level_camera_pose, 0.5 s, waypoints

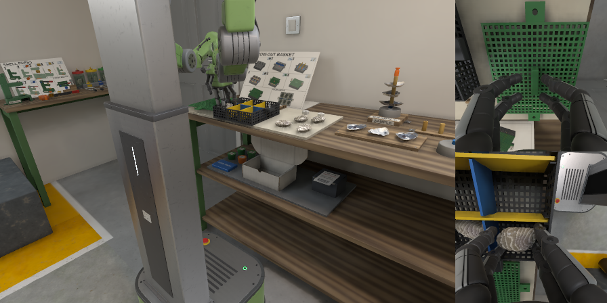R -37 314 1253, 0 100 0, -64 0 -77, 60, tips 18 -64 147, 18 12 156, -18 6 155, -18 -55 150. L -77 291 1480, 0 100 -1, -70 0 72, 30, tips 18 23 146, 18 -23 146, -18 -23 146, -18 23 147. Base. Camera 1180, -2 40 92, 100 6 0
R491578563500600500436500423060t500500500i500500500m500500500r500500500 L481573620500600499430500572030t500500500i500500500m500500500r500500500 B500500500

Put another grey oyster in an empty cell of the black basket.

R508565555501600500434500425058t500499500i500502500m500499500r500509501 Lt500499499
